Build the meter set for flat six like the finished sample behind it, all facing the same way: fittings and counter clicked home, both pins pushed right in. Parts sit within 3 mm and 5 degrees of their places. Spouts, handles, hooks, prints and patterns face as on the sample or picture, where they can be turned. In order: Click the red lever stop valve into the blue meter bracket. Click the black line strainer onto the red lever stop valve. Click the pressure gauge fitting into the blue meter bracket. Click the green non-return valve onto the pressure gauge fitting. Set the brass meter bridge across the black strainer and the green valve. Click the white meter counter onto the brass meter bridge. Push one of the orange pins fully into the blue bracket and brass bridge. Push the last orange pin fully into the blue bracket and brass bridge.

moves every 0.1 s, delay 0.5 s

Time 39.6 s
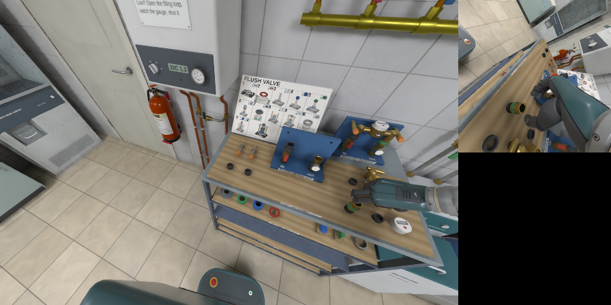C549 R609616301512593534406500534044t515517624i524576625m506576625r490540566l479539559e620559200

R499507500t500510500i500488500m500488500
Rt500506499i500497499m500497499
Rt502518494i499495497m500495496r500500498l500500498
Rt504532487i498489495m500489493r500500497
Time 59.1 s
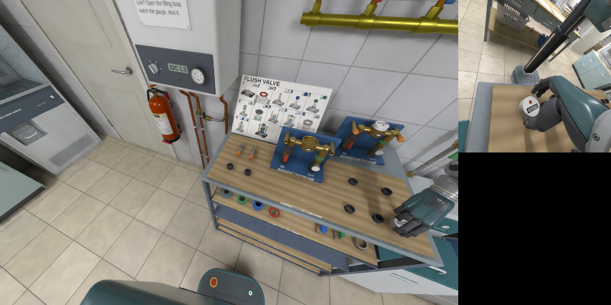C549 R645634289500600499418500443054t515512625i524582625m506581625r490540566l479539559e621555245

Rt500506499i500497499m500497499
R498497499t501522495i499491498m500490497r500500498l500500498
R498486499t503537489i498485496m500484494r500500497e501493501
R495474501501501500500t504540486i498481495m500481493l501500497
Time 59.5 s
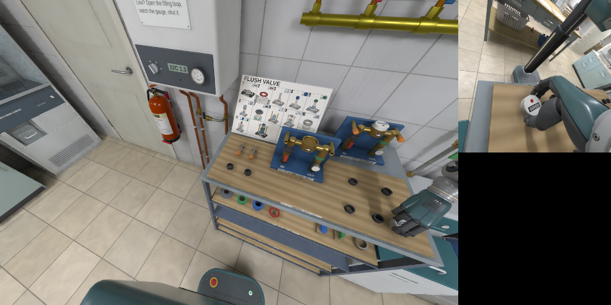C549 R645636289500600499418500443044t515516625i524576626m506576626r490540566l479539559e621556245

R484464507502502499500i498480495m500479493r500500497
R471462514504503498500i497479495r500500497l501501497
R461464519505504497500
R456468522506505497500r500500497l500500498
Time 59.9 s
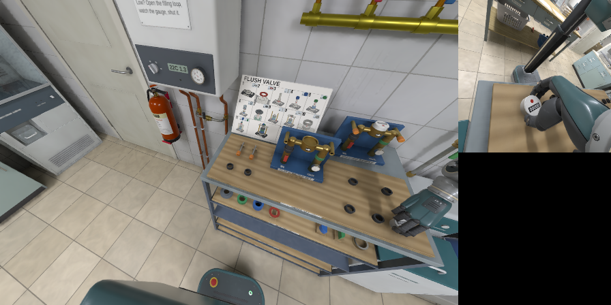C549 R645635289500600499418500443041t515518624i524574625m506575625r490540565l479539559e621556246

R454471524506505497500l500500498
R454473525506505497500r500501497l500500498
R455474527505505498500
R456474529504505499500e497489515
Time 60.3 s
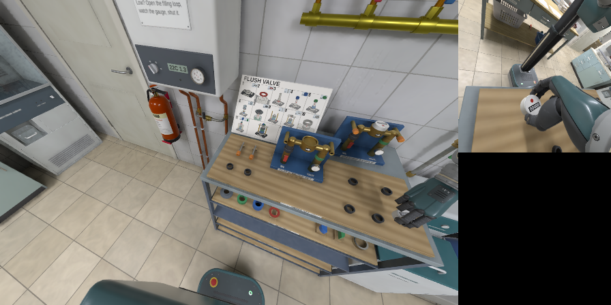C549 R638621293502600503416504446039t515519624i525573625m506574625r490540561l479540555e622550240

R457474532502505500500r499501498l500501499e494485522
R459475533501504500500
R461475535500504501500
R462474537499505502500
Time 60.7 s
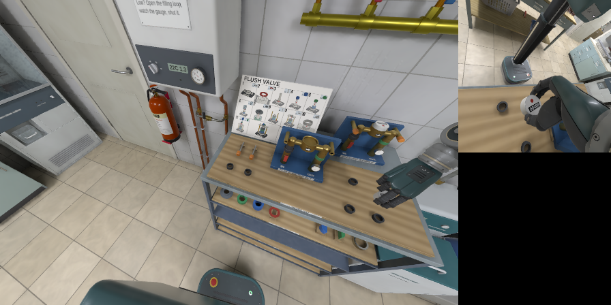C549 R622611302507599509413511451039t515519624i524573625m506574625r490540559l479540553e623547236

R464476538498505503500t505538486r500501499l500501499
R465477540497505503500
R466478541496504503500
R466480542495504503500
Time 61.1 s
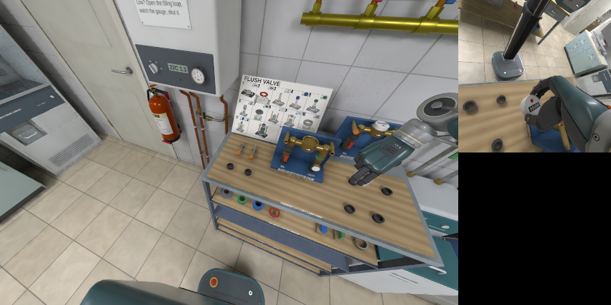C549 R603600317509599512410513458039t515519624i524573625m506574625r490542556l478541552e621541244

R467486541495504503500
R469493538496504503500e466500542
R478504526498503502500
R487511513499502501500
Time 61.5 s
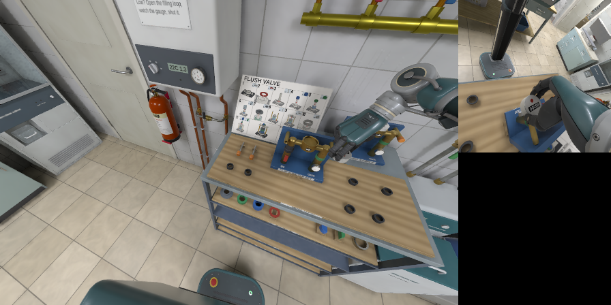C549 R589590333506600507407508464039t516519624i524574625m506574625r490542556l478542551e615536259

R496511503
hold
hold
hold
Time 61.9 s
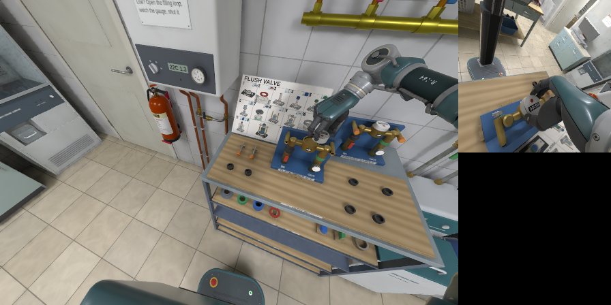C549 R577585349502600500405502468039t516519624i524574625m506574625r490543556l478542551e602535278

R498501499
R499504500500500501500
R500506500
R500505500500501501500
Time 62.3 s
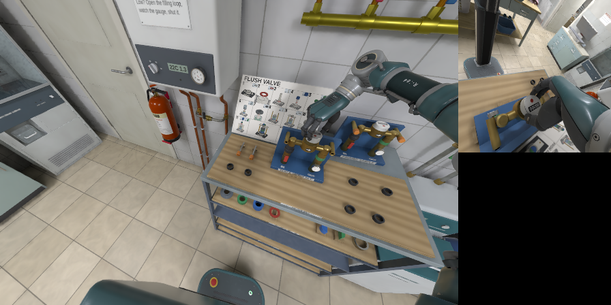C549 R575589351501600499405501470039t516519624i524574625m506574625r490543556l478542551e599537282

R499505500
R499506499
R499507499
R499507499
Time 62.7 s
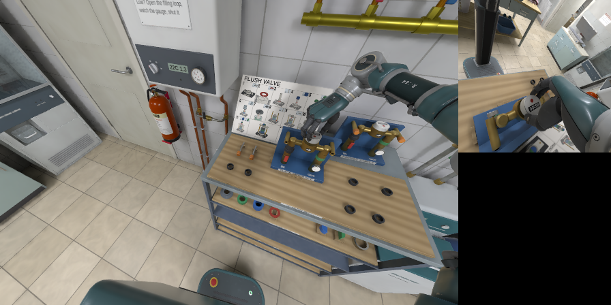C549 R576590351500600499405500470039t516519624i524574625m506574625r490543556l478542551e599537282

R499507499
R499506499
R499506499
hold
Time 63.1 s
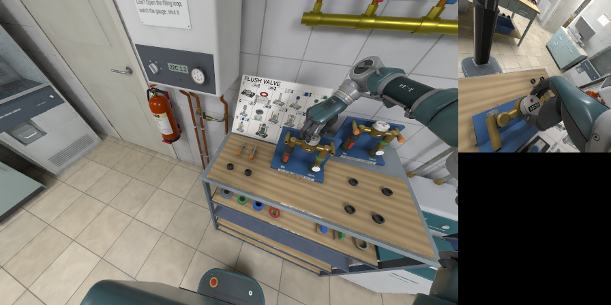C549 R576593351500600499405499470039t516519624i524574625m506574625r490543556l478542551e599539283

R500506499
hold
hold
R500508499
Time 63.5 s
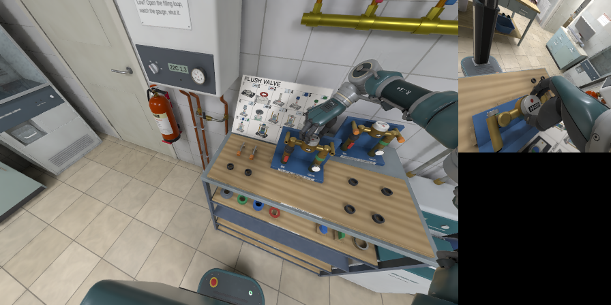C549 R576594352499600499404499470039t516519624i524573625m506574625r490543556l478542551e599540283

R500510499
R500512499
R500513499
hold
R501513499
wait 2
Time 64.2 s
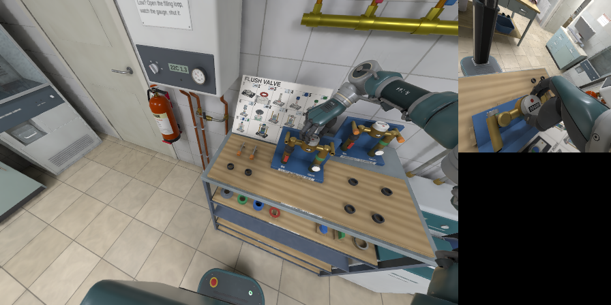C549 R576595352499600499404499470039t516519624i524573625m506574625r490543556l478542551e599540284

R501515499
R501517499
R501519499
R501520499
R502520500
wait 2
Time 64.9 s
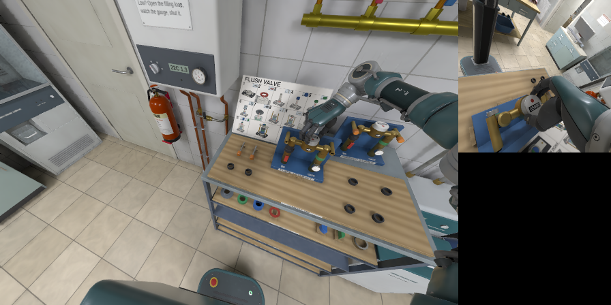C549 R576595353499600500404499470039t516519624i524573625m506574625r490543556l478542551e599541285

hold
R501518499
R500512499
R499506499498500499500
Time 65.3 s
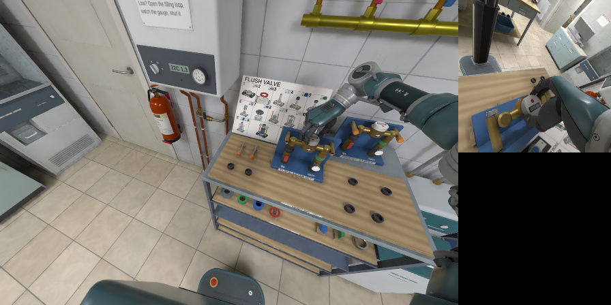C549 R577595353498600500405499470039t516518624i524573625m506573624r490543556l478542551e599541285

R498500499
R498497499
R497496498
hold
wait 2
